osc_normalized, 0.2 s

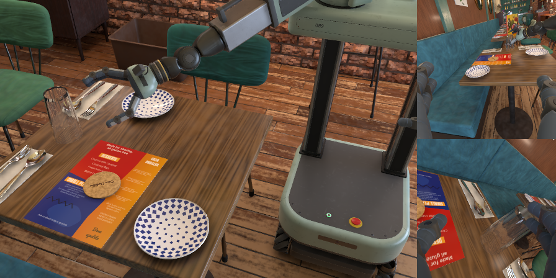R 608 -661 144, 70 -66 -26, -42 -68 60, 103, tips 0 -61 145, 12 60 147, -12 60 147. L 625 41 234, 22 -97 -7, -96 -20 -21, 126, tips 0 75 145, 12 -74 147, -12 -74 147. Camera 1268 -106 687, -72 -29 -63, -36 93 -2

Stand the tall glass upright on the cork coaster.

[-0.062, -0.083, 0.035, 0.062, -0.178, -0.124, -0.65, 0.000, 0.000, 0.000, 0.000, 0.000, 0.000, 0.000, 0.000, 0.000, 0.000, 0.000, 0.000, 0.000, 0.000, 0.000, -1.00, 0.000, 0.000, 0.000, 0.000, 0.000, 0.000, 0.000, 0.000, 0.000]
